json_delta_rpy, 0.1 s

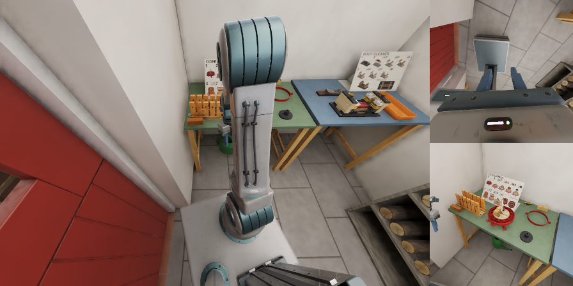R 393 -93 184, -21 -3 -98, 16 -99 0, 41. Base. Camera -6 127 764, 57 -19 -80, -32 -95 0

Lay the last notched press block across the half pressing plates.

{"base": {"forward": 8.0, "left": -0.1, "turn_left": -1.9}}
